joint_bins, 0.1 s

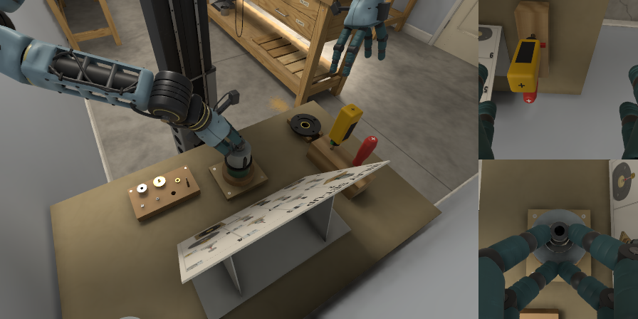R joints 0 59 -40 117 66 -49 45, 334 -150 991, 11 54 -83, 98 -20 0, 11, tips 18 -12 131, 19 15 131, -19 6 130, -19 -7 130. L joints 55 60 -74 128 53 -79 -31, 426 184 1122, 30 -5 -95, 15 99 0, 112, tips 19 66 131, 19 -66 131, -19 -66 131, -19 66 131. Torso joints 945. Base. Camera 631 -408 1442, -43 42 -80, 67 74 2

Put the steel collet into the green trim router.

128 128 128 128 128 128 128 0 128 128 128 128 128 128 128 128 128 128 128 128 128 128 128 128 128 128 128 255 128 128 128 128 128 128 128 128 128 128 128 128 128 128 128 128
